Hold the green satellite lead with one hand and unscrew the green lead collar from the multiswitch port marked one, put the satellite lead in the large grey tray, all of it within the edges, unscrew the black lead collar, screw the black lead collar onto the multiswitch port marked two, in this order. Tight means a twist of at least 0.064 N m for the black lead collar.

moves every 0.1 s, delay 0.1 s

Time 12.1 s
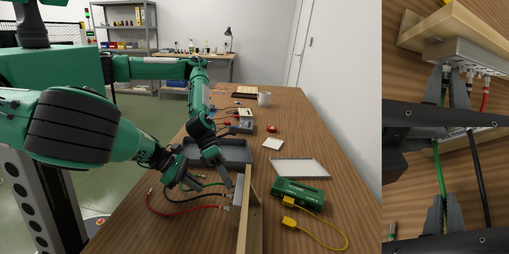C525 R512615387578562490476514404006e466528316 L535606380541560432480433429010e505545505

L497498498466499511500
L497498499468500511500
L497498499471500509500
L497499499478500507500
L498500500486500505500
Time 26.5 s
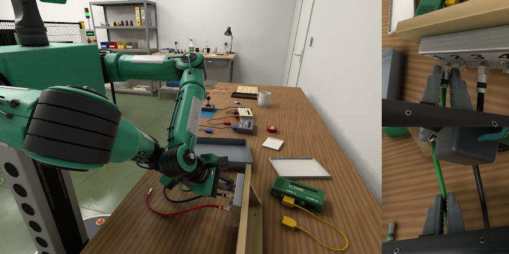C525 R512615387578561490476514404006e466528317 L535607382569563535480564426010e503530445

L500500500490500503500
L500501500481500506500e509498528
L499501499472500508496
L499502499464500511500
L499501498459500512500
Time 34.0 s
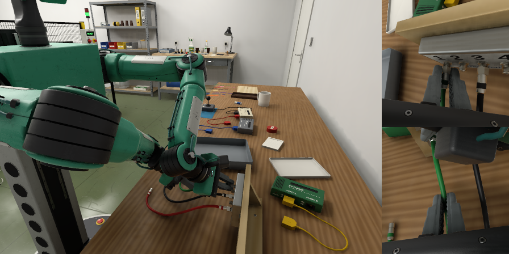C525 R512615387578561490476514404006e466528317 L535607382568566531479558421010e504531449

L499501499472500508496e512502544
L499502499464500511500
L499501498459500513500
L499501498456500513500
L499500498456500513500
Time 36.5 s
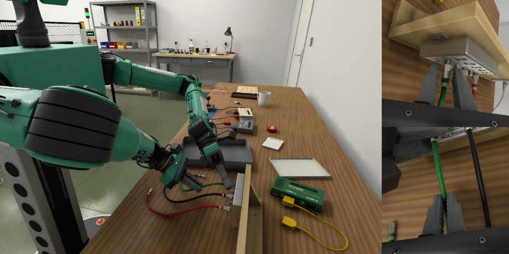C525 R512615387578562490476514404006e466528316 L534606380543565437478440423020e503554505

L498501503555500485500
L499499503555499485500
L499498503554499484500
L500497502549499485500
L500497501542499488500
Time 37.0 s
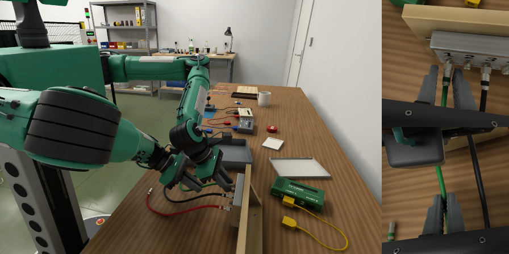C525 R512615387578561490476514404006e466528317 L535607382564576513476536410020e507531461

L500498500530499492500
L501499499518500495492
L500500500508500498500
L499500500501500500500
L499500500494500501495
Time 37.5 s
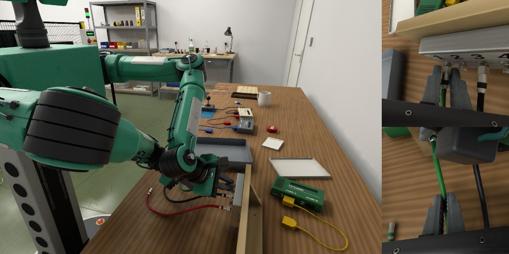C525 R512615387578561490476514404006e466528316 L535607382569563535480564425012e503531446

L499500500488500503500
L499500500480500506500e510500533
L499501499471500509500
L499501498462500511496
L499501498457500512500
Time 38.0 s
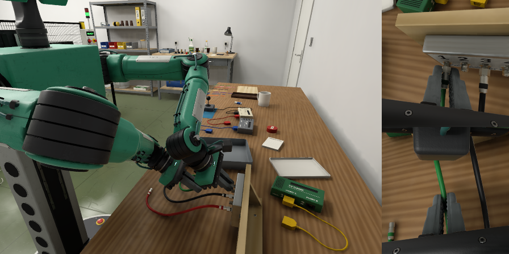C525 R512615387578561490476514404006e466528316 L535607381561580503474523406010e508533467

L499500498456500513500
L499499497456500513500
L499499497456500514500
L499498497456499514500
L499498497457499513500
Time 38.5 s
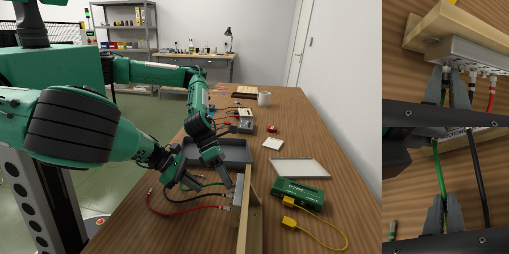C525 R512615388578561490476514404006e466528316 L535606380543565437478440423010e503554505

L499497497457500513500
L499497498461500512500
L500497499467499511500
L500498500476499508500
L500499500485500505510
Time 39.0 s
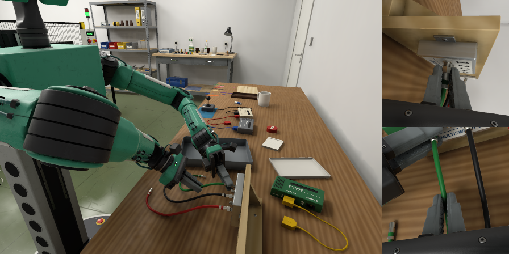C525 R512615387578562490476514404006e466528316 L535605380534519408493403477010e486585517

L500499500
L499499500501500500500
L498499499507500498500
L497500499513500496500
L497500499524500493500
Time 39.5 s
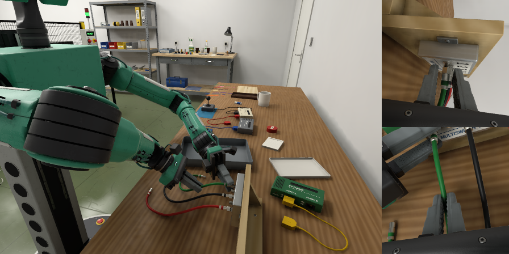C525 R512615387578562490476514404006e466528316 L535605380534523409492404473020e488582517

L497501501536499490500e537436483
L498502502545499487500e538430467
L496503502551500485500
L498501503554500484500
L499500503555500484500
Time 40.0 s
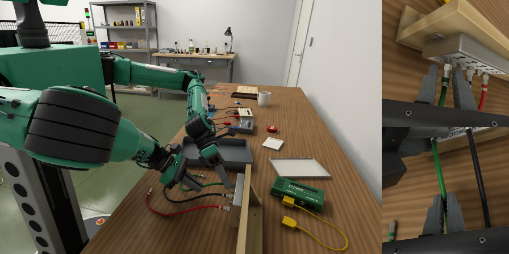C525 R512615387578561490476514404006e466528316 L534607381547573451476458413020e506548498

L499500503555499485500
L499499503554499485500
L499498502549499486500
L500497501542499487500
L500497500530499491500
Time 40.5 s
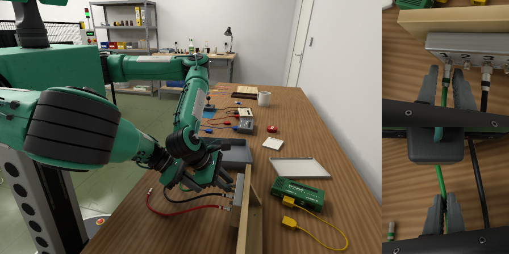C525 R512615387578562490476514404006e466528317 L535607382567571524478550416020e505531454

L500498499519500495492
L500500500
L499500500500500500495
L499500500494500501500
L499500500489500503496
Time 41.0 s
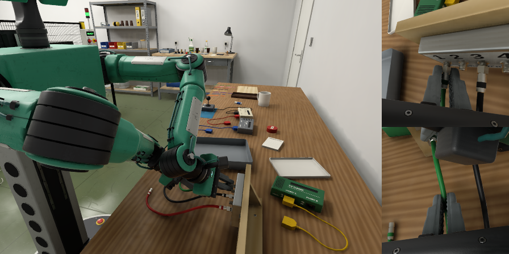C525 R512615387578561490476514404006e466528316 L535607382569564533479561424010e503531447

L499501500480500506500
L499501499470500509496
L499501498462500512500e513512564
L499501498458500513500
L499501498457500513500
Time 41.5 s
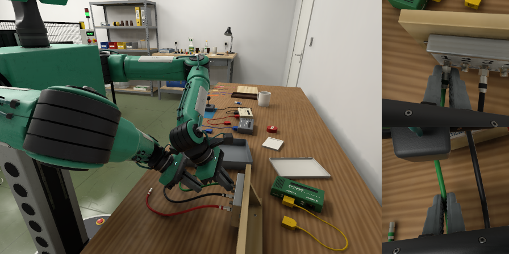C525 R512615387578561490476514404006e466528317 L535607381557582489473506404010e509536476

L499500497456500513500
L499500497456499514500
L499499497456499514500
L499498497456499513500
L499498497457500513500
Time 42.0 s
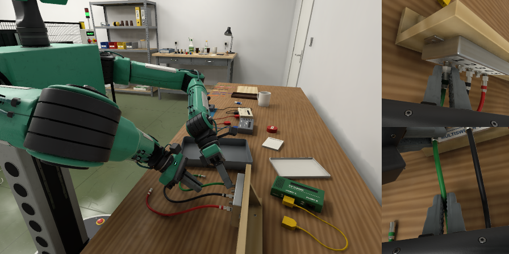C525 R512615388578561490476514404006e466528317 L535606380540556427481427434010e500561510

L499497498461500512500
L500497499467500511500
L500498500477500508500
L500499500486499505500
L500499500493499503500
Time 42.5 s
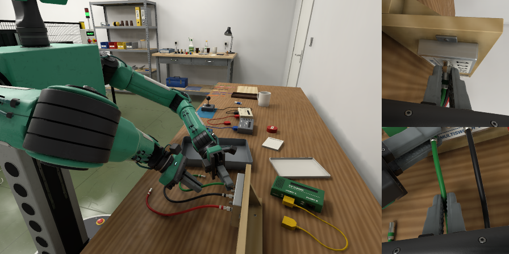C525 R512615387578562490476514404006e466528316 L535605380534517408493402479010e486584517

hold
hold
hold
L500500500501500499510
L500500500503500499500
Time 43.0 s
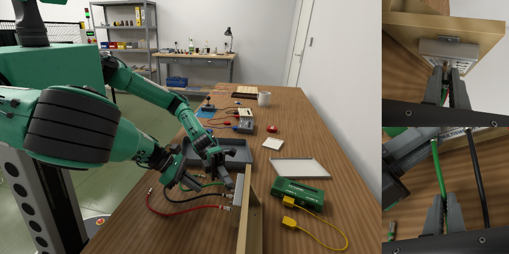C525 R512615387578562490476514404006e466528317 L535605380534514407494402483011e484588517

L500500500507500498500
L498499499513500496500
L496500499524500493500
L496501500535499490500e536440484
L498502502545499487500e538433468
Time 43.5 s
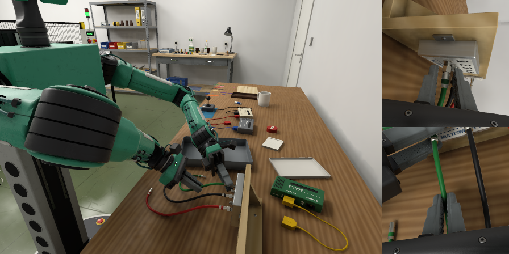C525 R512615387578561490476514404006e466528317 L535606380538542417486414450020e495570515

L497503502552500485500
L498501503555500484500
L498500503555500484500
L498499503555499485500
L499498503554499485500
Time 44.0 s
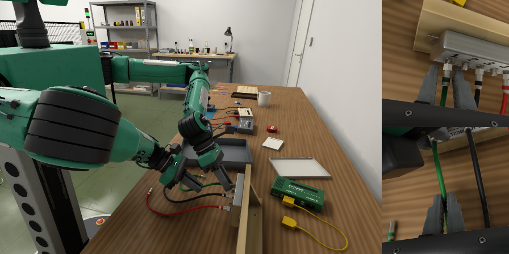C525 R512615387578562490476514404006e466528316 L534607382556581483474499404020e509538480

L500498502549499486500
L500497501542499488500
L500497500530500491500
L501498499518500494492
hold
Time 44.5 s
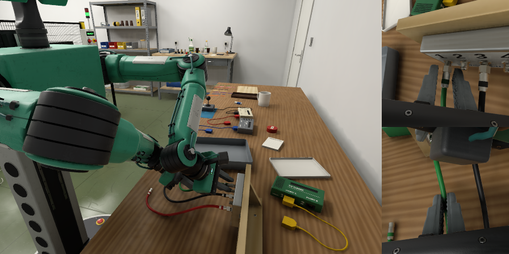C525 R512615387578562490476514404006e466528316 L535606382569564534480563425012e503531447

L499500501501500500495
L499500501495500502500
L499500500489500504500
L499501500479500506500
L499501499470500509496
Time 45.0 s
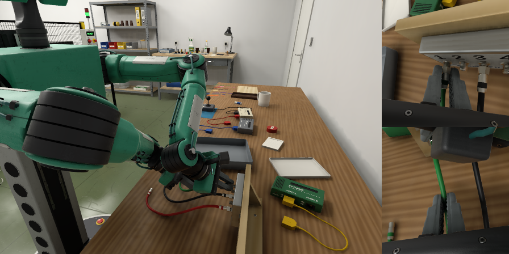C525 R512615387578561490476514404006e466528316 L535607382566571524477549416010e505532454

L499501499462500511500
L499501498458500513500e509519572
L499501498456500514500
L499500497456499513500
L499500497456499514500
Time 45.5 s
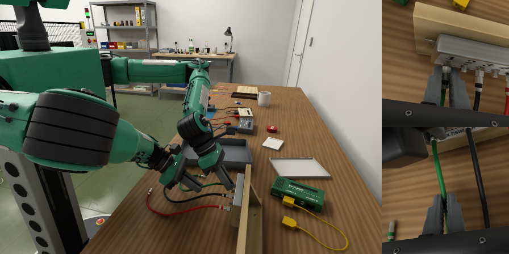C525 R512615387578561490476514404006e465529316 L535607381550578462474472408010e508544492

L499499497456500514500
L499498497456500513500
R499500499 L499498497457499513500
L499497498461499513500
L499497499467500511500e464557512
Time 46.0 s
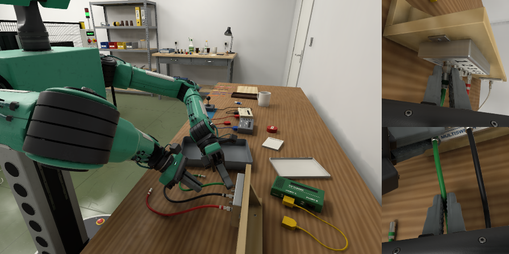C525 R512615388578562490476514404006e465529316 L535605380536535414488410458010e493575516

L500498500476500508500
L500499500485499505510
hold
L499499499500500500500
L498498499507500498500
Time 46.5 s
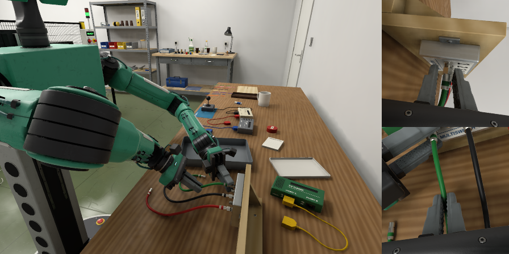C525 R512615387578562490476514404006e466528316 L536605380534516407494402482020e484588517

L497500500513500496500
L497500499524500493500
L497501500535500489500
L498501501545500486500e540428469
L497503502552500485500
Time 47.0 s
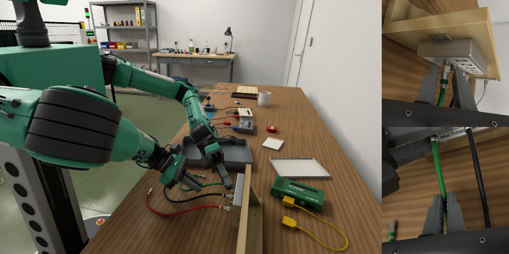C525 R512615387578562490476514404006e466528316 L535606380540554426481425436020e499563511

L497502503554500485500
L498500504555499485500
L499499504555499485500
L499498502554499484500
L499498501549499486500
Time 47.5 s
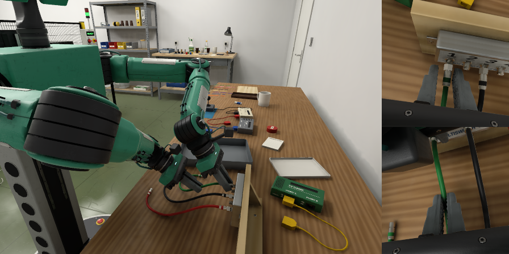C525 R512615387578562490476514404006e466528317 L535607382560580500474519405020e508535470

L500497500542499488500
L501498500530500491500
L500499500518500495492
hold
L499500500500500500495
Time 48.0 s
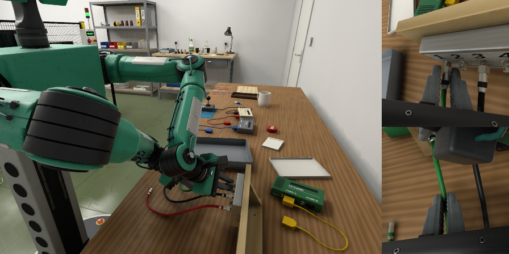C525 R512615387578561490476514404006e466528317 L535606382569563535480564426012e503532446

L499500500494500502500
R499499501 L499500500489500503496
L499501500480500506500
L499501499470500509496e513506548
L499501498462500511500
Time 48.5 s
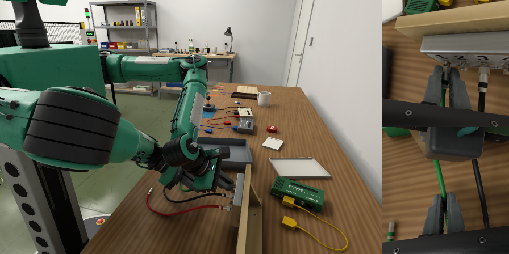C525 R512615387578561490476514404006e466528317 L535607382564576514475538411010e507533460

L499501498458500513500
L499501497456500513500
L499500497456499514500
L499500497456499514500
L499499497456500514500
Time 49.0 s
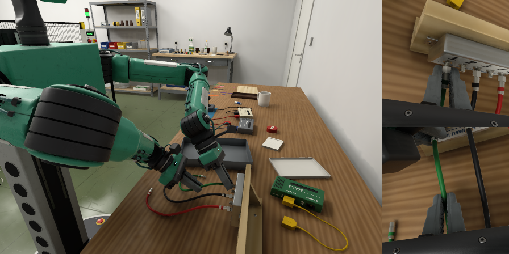C525 R512615388578561490476514404006e466528317 L535606380547576456475464410010e507545492

L499498497456500513500
L499498497457499513500
L500497498461499513500
L500497499466500511500
L500498499476499508500
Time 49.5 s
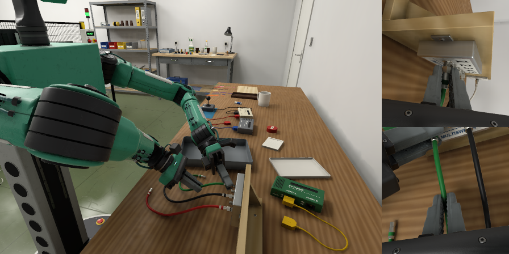C525 R512615387578562490476514404006e466528317 L535605380534526410491405470010e489580517

L500499500486499505500
L500499500493500503500
hold
hold
hold
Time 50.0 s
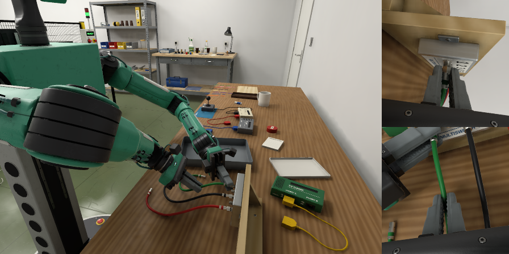C525 R512615387578562490476514404006e466528317 L535605380534514407495402483010e484587517

L500500500501499499510
L500500500503499499500
L499499499507500498500
L498499500513500496500
L496500499524500493500
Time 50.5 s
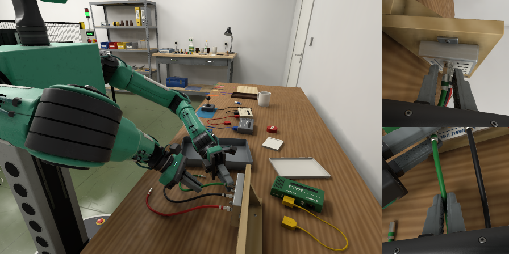C525 R512615387578562490476514404006e466528317 L535605380535523409492404472020e487582517

L496501500535500490500
L498501501544500487500e540428468
L498502502549500486500
L497502503552500485500
L498500503554500484500
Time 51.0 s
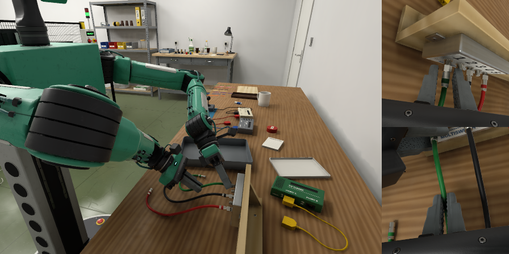C525 R512615387578562490476514404006e466528317 L534607381547573450476456413020e506548499

L499500503555499484500
L499499503554499485500
L499498502550499486500
L500497501543499488500e484485422
L500497499531499491500
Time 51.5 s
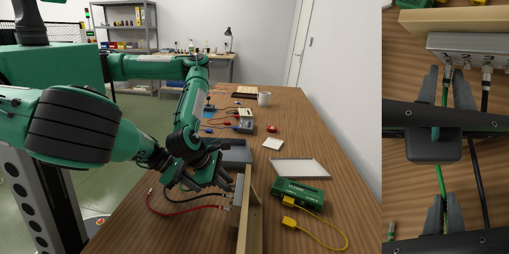C525 R512615387578562490476514404006e466528317 L535607383566571524477549416020e506530454

L500498499519500494492
L500500500509500498500
L500500501501500500495
L499500500494500501500
L499500500489500503500
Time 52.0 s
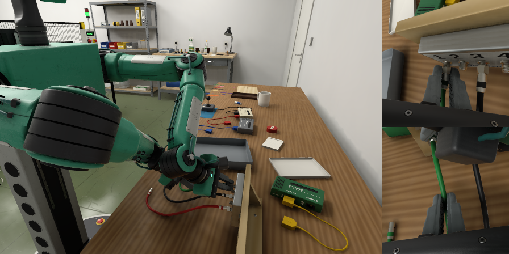C525 R512615387578562490476514404006e466528317 L535607382569564534480562424010e503530447

L499500499481500506500
L499501499471500509496
L499501498463500511500
L499501498458500512500
L499500497456500513500
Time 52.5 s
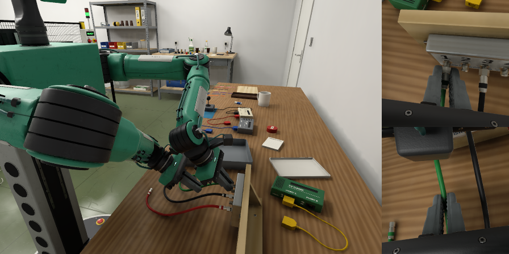C525 R512615387578561490476514404006e466528317 L535607381559581498474517405010e508532466

L499500497456500514500
L499499497456500514500
L499499497456499514500
L499498497456499514500
L499497497456499513500
